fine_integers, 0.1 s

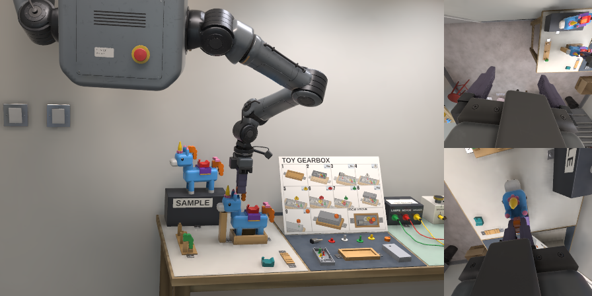R 339 -351 196, 0 0 -100, 98 21 0, 13. L 320 108 591, 0 0 -100, 0 -100 0, 94. Base. Camera -1589 -297 838, 97 1 -25, 3 -100 6
33906,-35130,19641,-19677,-24452,-44,1258,32029,10785,59116,-31410,-3,8,9400,0,0,0

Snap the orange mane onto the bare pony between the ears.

33905,-35130,19142,-19674,-24456,-43,0,32026,10794,59118,-31409,-3,8,9400,-6,0,0
